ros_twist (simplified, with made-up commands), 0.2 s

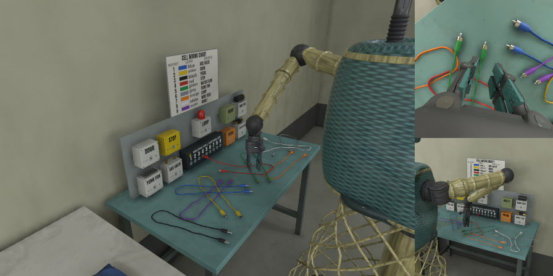R 548 -122 76, -7 7 -99, 72 69 0, 32. Base. Camera -26 971 775, 58 -71 -40, -79 -61 -3

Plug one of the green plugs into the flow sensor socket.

twist: {linear: {x: -0.036, y: -0.003, z: -0.034}, angular: {x: 0.01, y: -0.01, z: 0.40}}
gripper: {position: 0.032}
cmd_vel: {linear: {x: 0.000, y: 0.000}, angular: {z: 0.00}}
